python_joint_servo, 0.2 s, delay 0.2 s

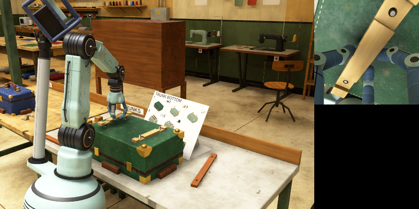R joints -21 -11 125 -2 54 111, 289 120 203, 0 5 -100, 1 -100 -5, 32, tips 0 -27 147, 17 14 144, -17 14 145. Torso joints 160. Base. Camera -729 -1068 774, 71 63 -31, 66 -75 -1
arm.servo_j([-0.369, -0.186, 2.180, -0.030, 0.942, 1.944])
arm.gripper.move(0.032)
arm.move_thumb(0.000, -0.027, 0.147)
arm.move_index(0.017, 0.014, 0.144)
arm.move_middle(-0.017, 0.014, 0.145)
torso.move(0.160)
base.move(0.000, 0.000, 0.000)

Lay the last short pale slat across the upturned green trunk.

arm.servo_j([-0.367, -0.170, 2.200, -0.030, 0.907, 1.944])
arm.gripper.move(0.017)
arm.move_thumb(0.000, -0.017, 0.144)
arm.move_index(0.016, 0.009, 0.142)
arm.move_middle(-0.014, 0.009, 0.143)
